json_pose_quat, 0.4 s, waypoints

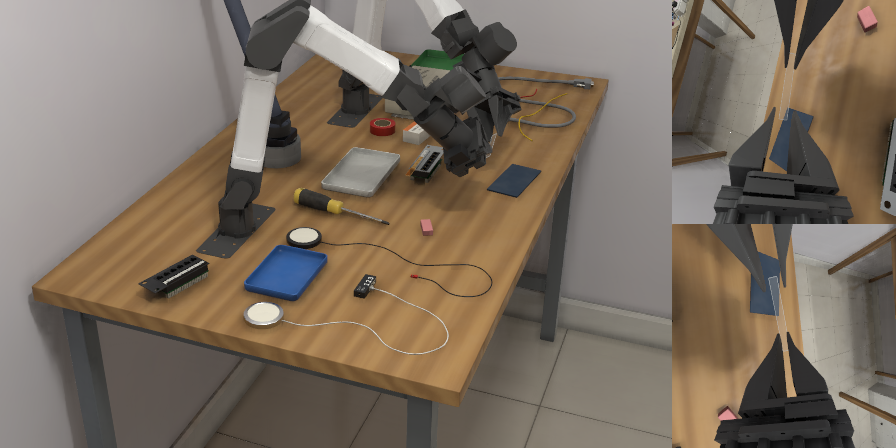R 458 -40 118, 47 51 -72, 81 6 58, 9. L 453 34 117, 51 -59 -62, -80 -5 -60, 22. Camera 860 -1698 929, -34 80 -50, 92 39 -2
{"right": {"position": [0.458, -0.040, 0.118], "rotation": [0.030, 0.574, 0.728, 0.374], "gripper": 0.009}, "left": {"position": [0.453, 0.034, 0.117], "rotation": [0.005, -0.580, 0.689, -0.434], "gripper": 0.022}}

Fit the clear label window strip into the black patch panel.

{"right": {"position": [0.458, -0.040, 0.119], "rotation": [0.029, 0.574, 0.729, 0.373], "gripper": 0.000}, "left": {"position": [0.454, 0.030, 0.114], "rotation": [0.005, -0.581, 0.689, -0.432], "gripper": 0.020}}
